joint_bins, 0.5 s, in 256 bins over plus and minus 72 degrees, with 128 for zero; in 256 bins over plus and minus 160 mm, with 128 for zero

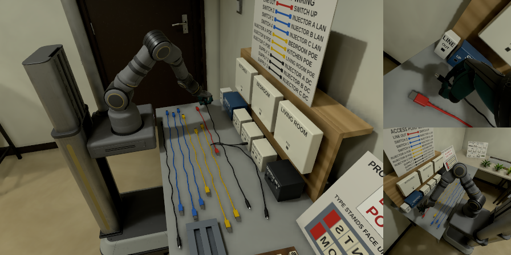R joints 11 40 43 121 -115 32 128, 467 205 785, 1 16 -99, 100 -3 0, 1, tips 14 29 90, 15 48 92, 6 37 54. Torso joints 495. Base. Camera 232 -929 1455, 10 81 -58, 98 -17 -7

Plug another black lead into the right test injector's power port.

129 115 132 127 156 131 117 0 128 128 128 128 128 128 128 128 128 128 128 128 128
